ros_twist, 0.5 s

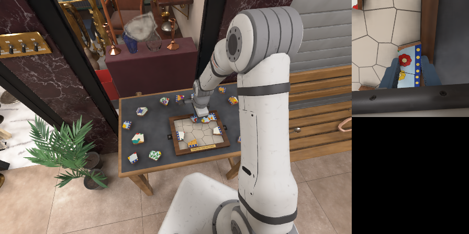R 447 286 36, 1 0 -100, 76 65 1, 35. Base. Head 26 57. Camera -13 181 739, 49 24 -83, 44 -90 0

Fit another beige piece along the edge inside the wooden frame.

twist: {linear: {x: 0.000, y: 0.000, z: 0.002}, angular: {x: 0.00, y: 0.00, z: 0.00}}
gripper: {position: 0.050}
cmd_vel: {linear: {x: 0.000, y: 0.000}, angular: {z: 0.000}}
head: {pan: 0.00, tilt: 0.00}
